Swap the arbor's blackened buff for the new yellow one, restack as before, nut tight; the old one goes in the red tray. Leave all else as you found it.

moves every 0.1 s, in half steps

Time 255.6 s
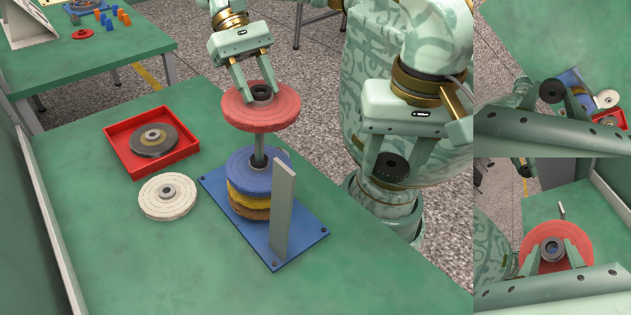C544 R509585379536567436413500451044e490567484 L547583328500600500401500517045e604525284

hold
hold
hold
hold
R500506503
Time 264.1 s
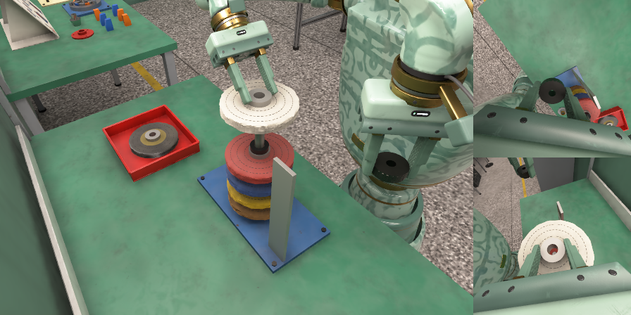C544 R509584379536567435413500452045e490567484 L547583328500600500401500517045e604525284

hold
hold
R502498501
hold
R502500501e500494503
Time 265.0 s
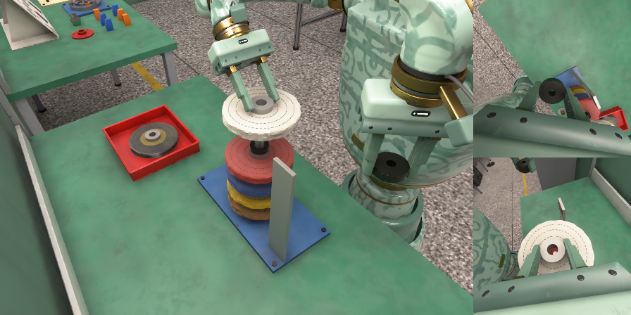C544 R509589378537567436413500450045e490569484 L547583328500600500401500517045e604525284

R502528501
R500530500
R500538500
R502546501
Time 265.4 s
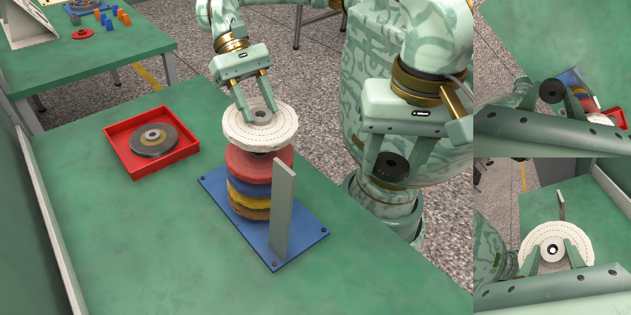C544 R509596379536567436413500451045e490573485 L548583328500600500401500517045e604525284

R503554500
R504552501
R506536499
R506518499
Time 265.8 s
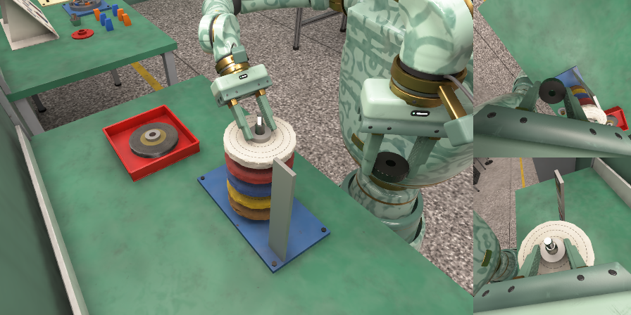C544 R509606379536567435413500451045e492578486 L547583328500600500401500517045e604525284

hold
hold
hold
R506502499503500500521
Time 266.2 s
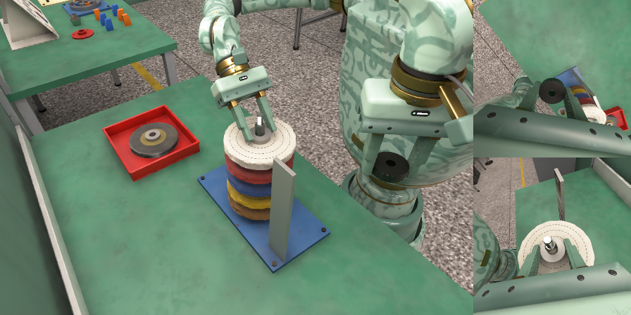C544 R509607379536567435413499451045e492578486 L547583328500600500401500517045e604525284

R503498502
R496492515
R484484533500498500500
R473478557
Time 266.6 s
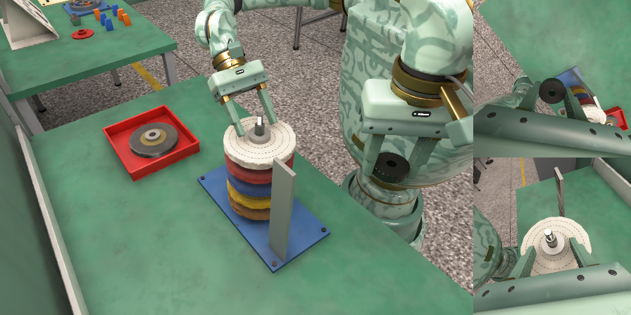C544 R507605384537567436413500450066e492577489 L548583328500600500401500517045e605525284

R468476574500498500500
R479490582500496500500
R495510585500496500500
R511538583503496500500
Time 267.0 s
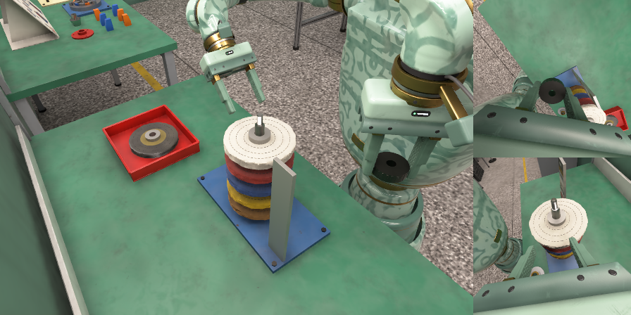C544 R503604399538567436414500449066e499575504 L548583328500600500401500517045e604525284

R524562577503494500500
R531576565500494500500
R535586556500494500500
R539590548500494500500
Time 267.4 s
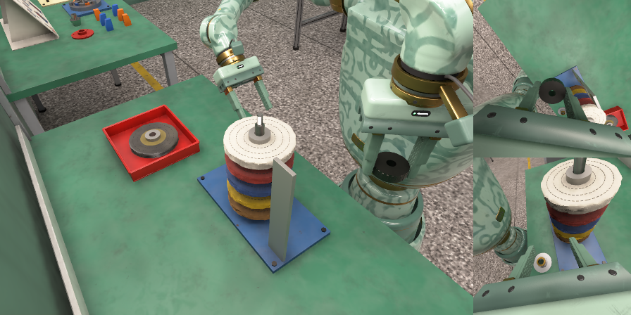C544 R510623415540567438416499445066e509578517 L548583328500600500401500517045e604525284

R539590541501494498500
R539592538503494500500
R540590536502496501500e519510515
R537574531500496500500
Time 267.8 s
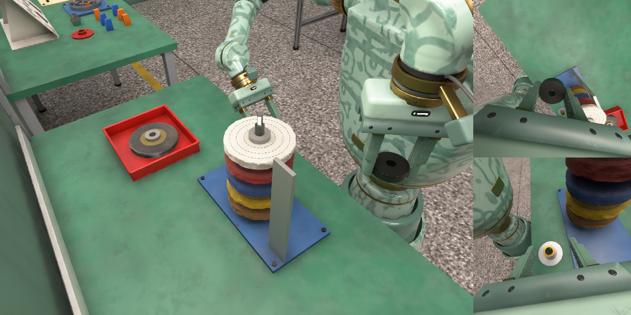C544 R518643423543567439418500442066e515581521 L548583328500600500401500517045e604525284

R527556524
R516536515
R506518505
R502506501
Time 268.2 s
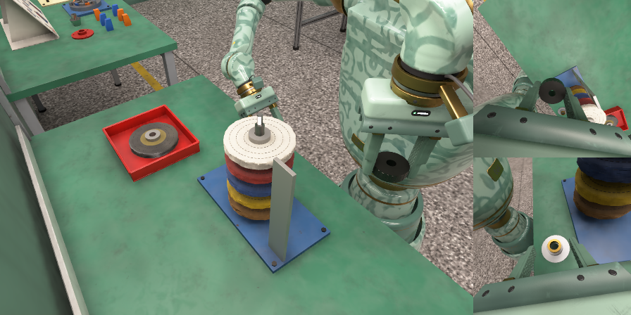C544 R521650426543567440419500442066e517583522 L548583328500600500401500517045e604525284

hold
hold
R505508494
R511522486
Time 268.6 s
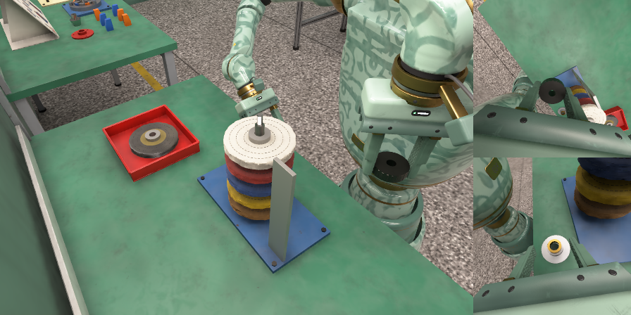C544 R521650425543567440419500442066e516584522 L548583328500600500401500517045e604525284

R515538481
R513548480
R510544487
R505532497
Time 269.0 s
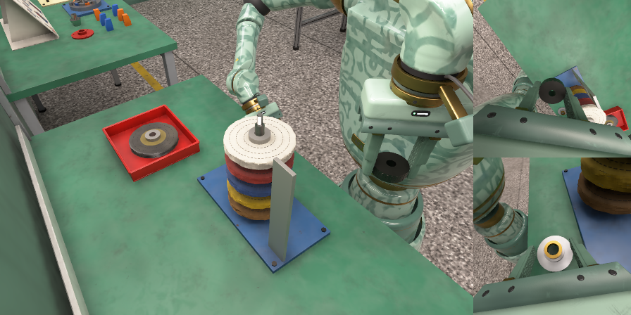C544 R524661422543567440419500442066e515590517 L547583328500600500401500517045e604525284

R503518500
R500508500
hold
R500500500
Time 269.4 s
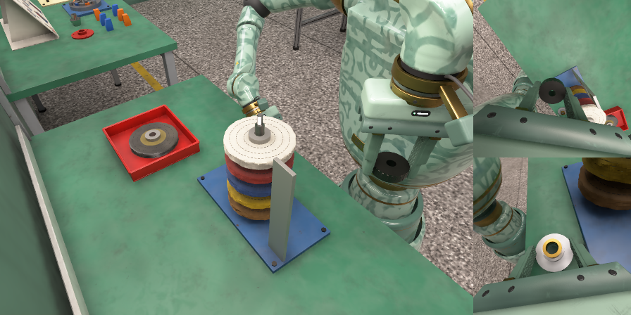C544 R524663421543567440419500442066e514592517 L548583328500600500401500517045e604525284

R502498501500498500460
R502498501500498500460
R500500500500500500460
R500500500500500500490
R500498500500500500490
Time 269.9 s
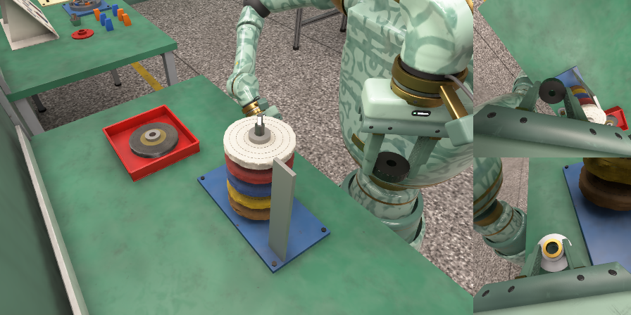C544 R524663422544567440419500441040e514592517 L548583328500600500401500517045e604525284

R500484500500500500490
R500468500
R500456500
R501450498499502502500
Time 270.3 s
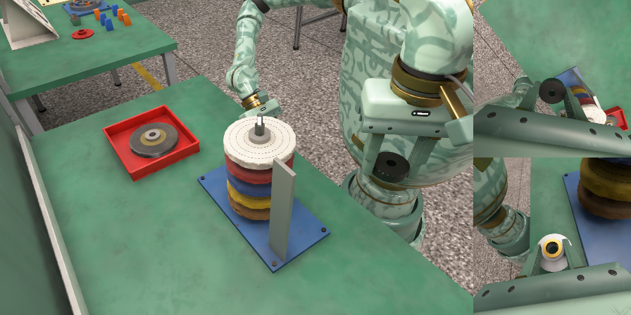C544 R524655421543567440419500441040e515589518 L548583328500600500401500517045e604525284

R501448498
R498446499500502500500
R498446499
R500446497498502499500
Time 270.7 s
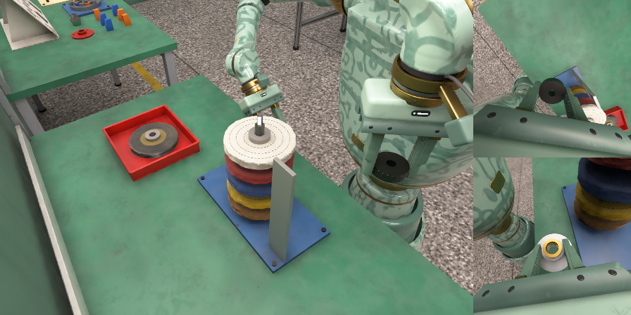C544 R524644421542568439418500443040e515584521 L548583328500600500401500517045e604525284

R499448494
R499448494
R497448495500502500500
R498446493
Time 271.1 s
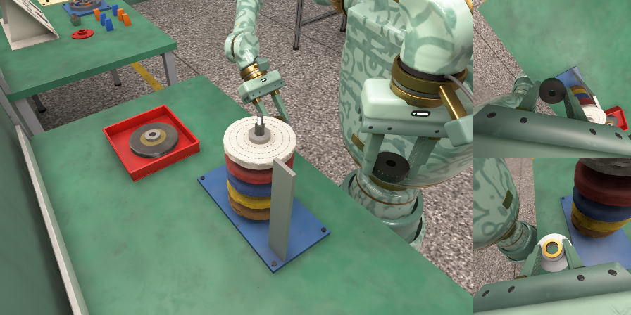C544 R523632420541568439417500444040e516580522 L547583328500600500401500517045e604525284

R497446490500502500500
R496448489
R497448488498502499500
R497446485e489482494
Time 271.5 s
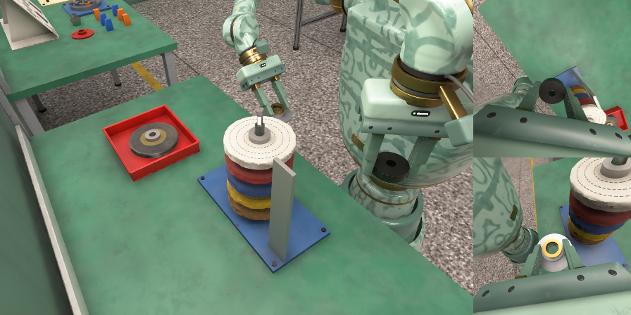C544 R523621418541567438417500445040e515577522 L547583328500600500401500517045e604525284

R495448483500502500500
R495448481500502500500
R494448478
R494446475500502500500
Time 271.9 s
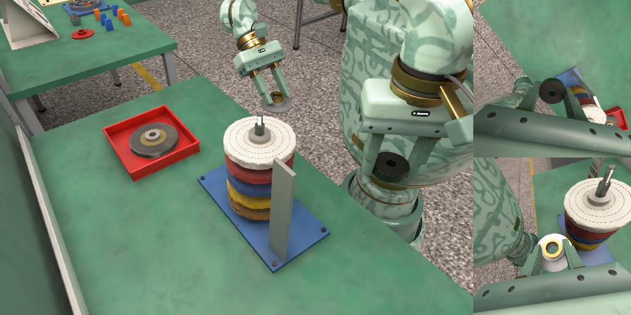C544 R521611414540567438416500446040e511574519 L548583328500600500401500517045e604525284

R494446472
R493448469497502500500
R492448465
R490448461500504500500
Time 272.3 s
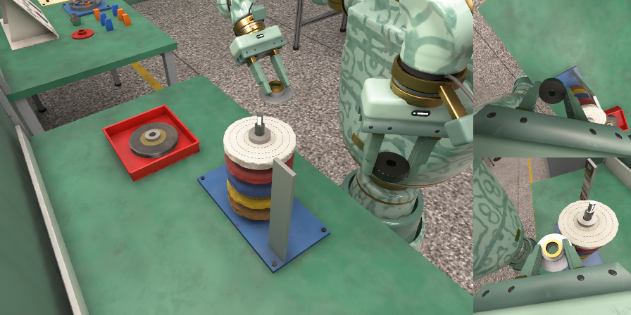C544 R519598406539567437415500447040e505572513 L548583328500600500401500517045e604525284

R487448452500504500500
R483450444
R477458429497502500500
R470468418498504499500e457482418
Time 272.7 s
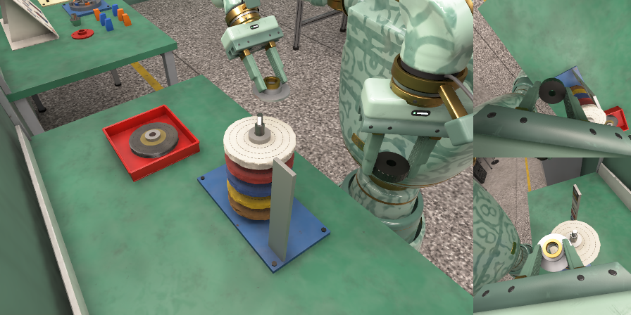C544 R516589394538567437414500448040e496570499 L548583328500600500401500517045e604525284

R467488418500504500500
R470506428499504502500
R482512455
R491510483
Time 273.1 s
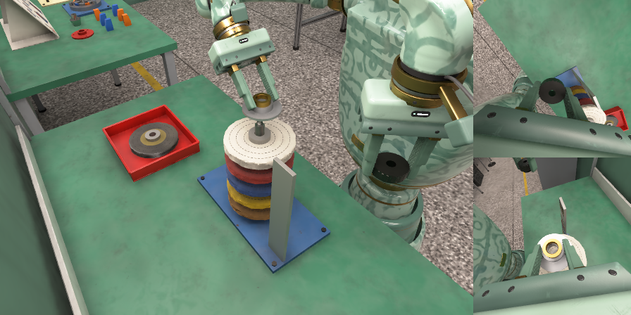C544 R510589379537567436413500450040e490569485 L547583328500600500401500517045e604525284

R495506496
R500502500
hold
hold
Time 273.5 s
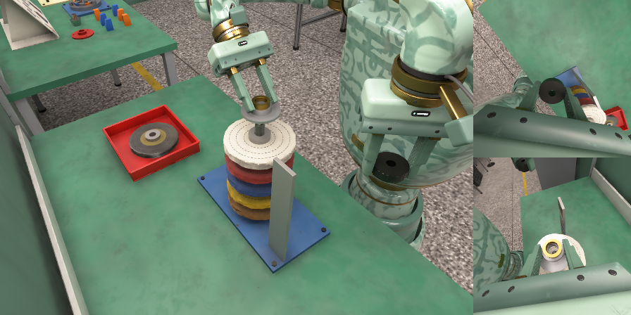C544 R509589378537567436413500450040e490569484 L547583328500600500401500517045e604525284

R500508503
R500518503
R502526501
R502528501
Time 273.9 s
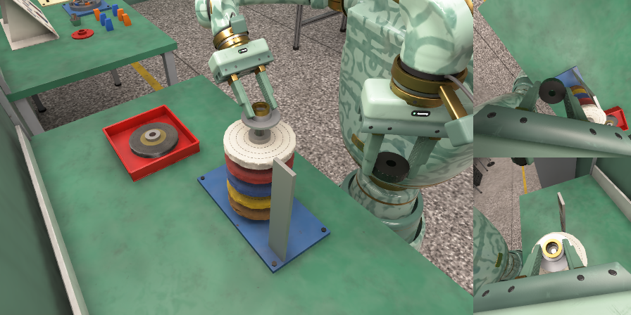C544 R509594379537567436413500450040e490571485 L547583328500600500401500517045e604525284

R500528503
R500528503
R502532501
R503532500
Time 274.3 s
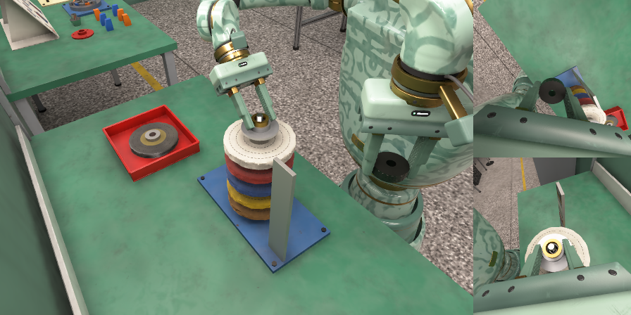C544 R509601379537567435413500451040e491574486 L547583328500600500401500517045e604525284

R503524500
R504512501
R504504501
hold
hold
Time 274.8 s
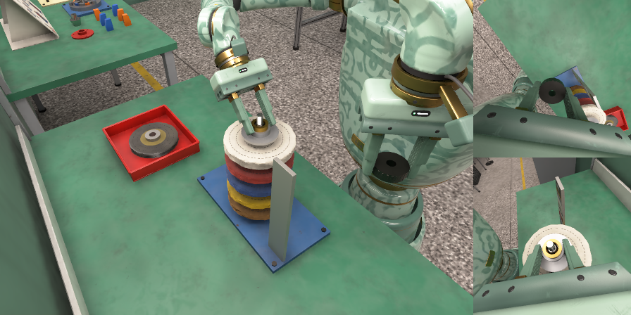C544 R509603379536567435413500451040e491576486 L548583328500600500401500517045e604525284

R504502501502500501526 L490496515
R502498504 L477492533
R495492513 L457488555500502500500
R485486526 L442484574
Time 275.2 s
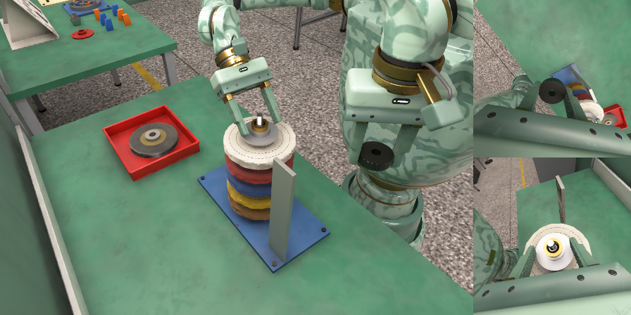C544 R509603380536568436413500451066e491576487 L542581335500600500401500517045e596520288

R471476546 L436482585
R459468562 L437482587502502501500
R446464562 L435486589
R434460555501500498500 L434490588500502503500
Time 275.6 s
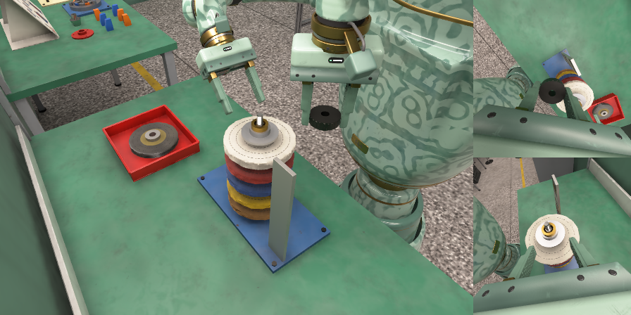C544 R500596392536567435413499451066e495572496 L528578354501600500402501518045e577512303

R427460547 L433496585
R424460539 L435504583502502501500
R424462535 L440518580502504501500
R428462530 L446532572
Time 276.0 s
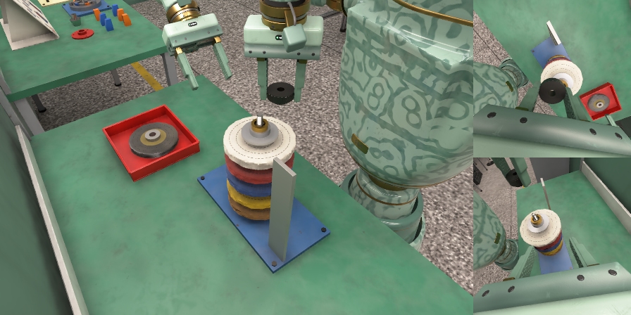C544 R483587401537567435413500451066e495568498 L513580372501600500402501520045e561512320

R446472521 L459546552
R466484511 L477554530
R485490503 L491544511
L500528503
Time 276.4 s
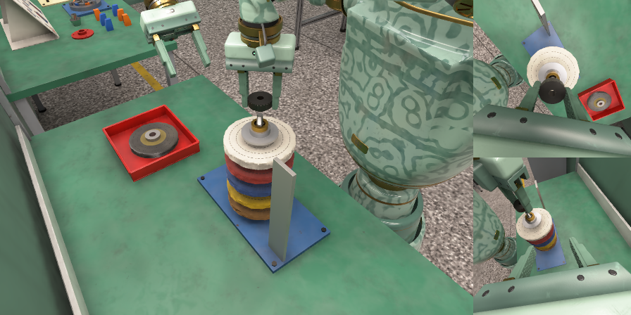C544 R474583404537567435413500450066e494565496 L507591380500600500402500521045e552518327

L502516501
R502500501 L502510501
hold
hold
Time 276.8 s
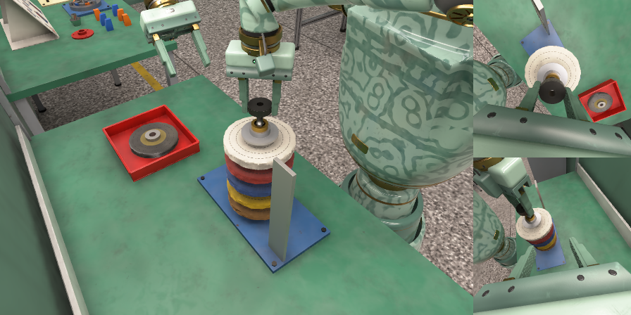C544 R474583404536567435413500451066e494565497 L507593380500600500402500521045e551519327

hold
hold
hold
L503496500
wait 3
L500500500
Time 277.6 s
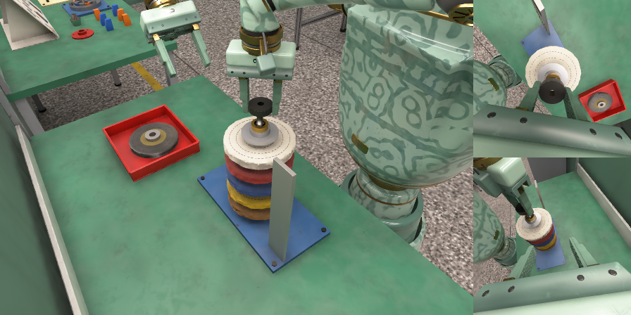C544 R474583404536567435413500451066e494565497 L507593380500600500402500521045e552519327

L500502500
L503504500
L503506500
L502508501
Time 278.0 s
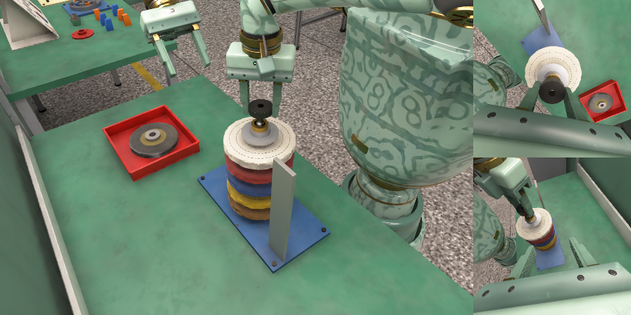C544 R474583404536567435413500451066e494565497 L507594380500600500402500521045e551519326

L502508501
L503510500
L503508500
L503508500
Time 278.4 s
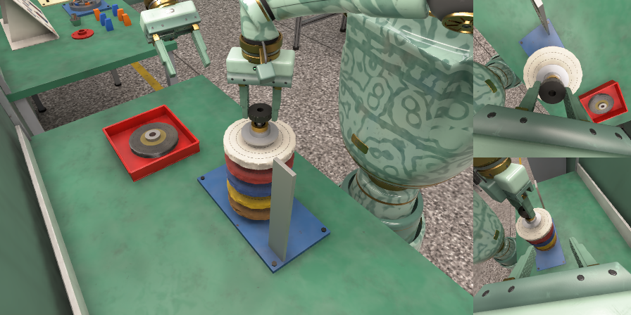C544 R474583404536567435413500451066e494565497 L507597380500600500402500521045e551520326

L502508501
L503506502
L504502501
hold
hold
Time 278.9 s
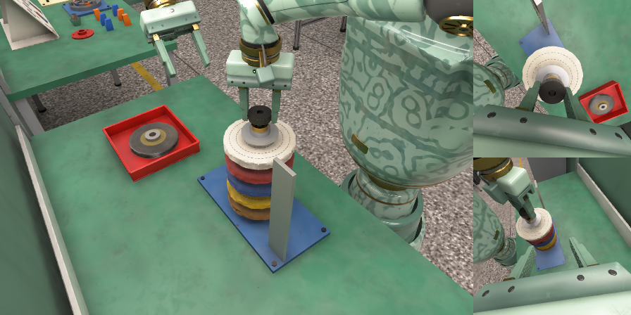C544 R474583404536567435413500451066e494565497 L507598380500600500402500521045e550521326

L504502501500550500500
L504502501500600500500
L503502502501616498500
L503502502501618498500
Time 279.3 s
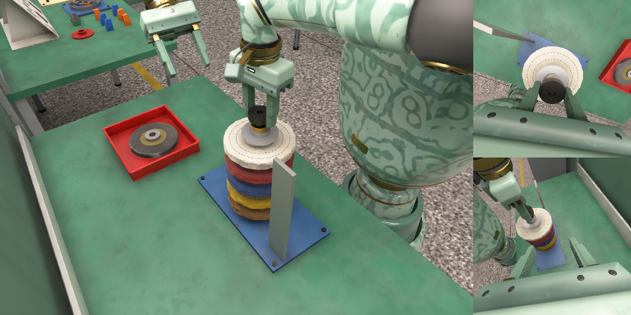C544 R474583404536567435413500451066e494565497 L507598380500600499439500579045e547528322

L503502502503618500500
L503502502503618500500
L502502504503618500500
L502502504503618500500e482562491
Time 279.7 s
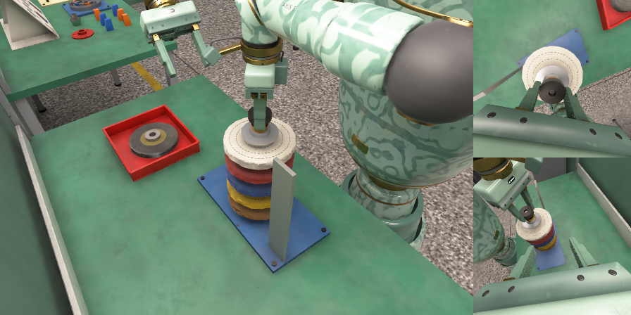C544 R474583404536567435413500451066e494565497 L507598380499600499523501597045e544539318

L502500504503618500500
L503500505501616498500
L502500507501618498500
L502500507504618498500e488558503
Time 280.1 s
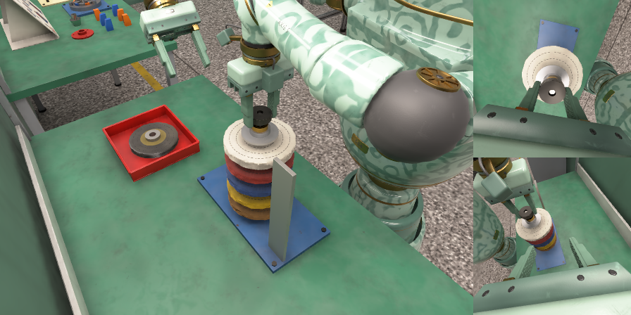C544 R474583404536567435413500451066e494565497 L507598379499600499585501553045e542550317

L502500507504618498500
L502500507501616498500e490556510
L504500508501616498500
L504500508501618498500
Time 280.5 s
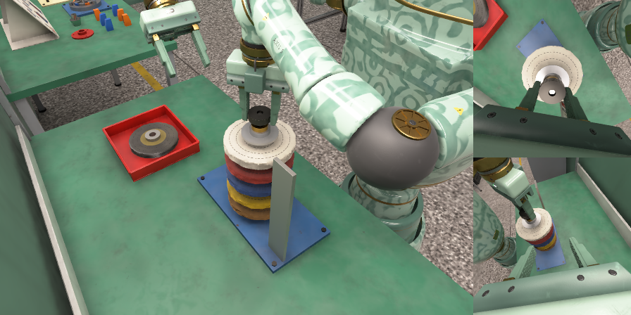C544 R474583404536567435413500451066e494565497 L507598379499600499590500457045e540562318

L504500508502618497500e495528509
L505500507502618497500e499510502
L505500507501618498500e499504502
L505500507501618498500e499502502
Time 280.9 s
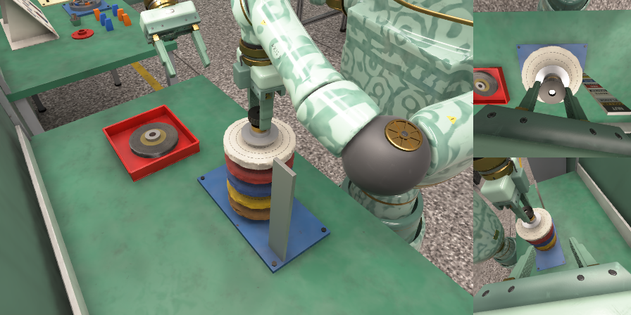C544 R474583404536567435413500451066e494565497 L507598380499600500524500403045e539565319

L505500507501618498500e499500502
L506500505501618498500e500500500
L506500505501618498500e500504500
L506500505501618498500e500502500
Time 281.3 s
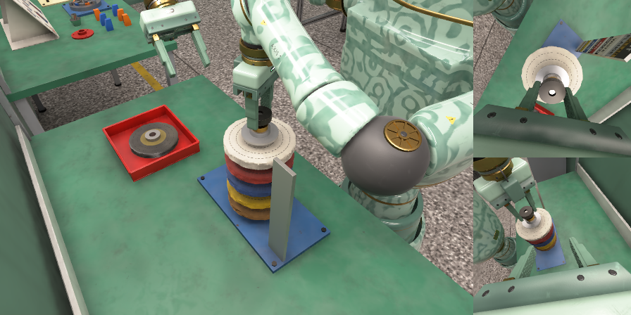C544 R474583404536567435413500451066e494565497 L507598380499600500439499421045e539565319

L505500504501620498500e500500500
L505500504501610498500e500500500
L505500504501568498500
L505500504501524498500
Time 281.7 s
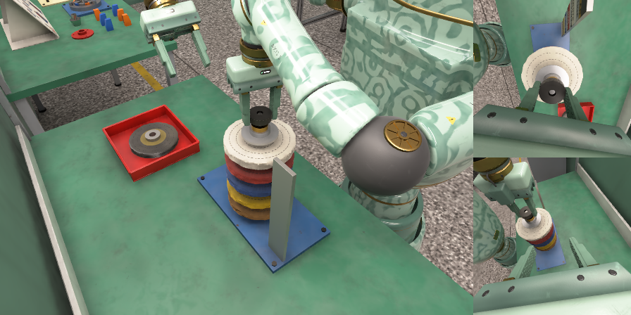C544 R474583404536567435413500451066e494565497 L507599380499600500404499472045e539566319

hold
hold
L503500502501452498515
L504500501501402498500
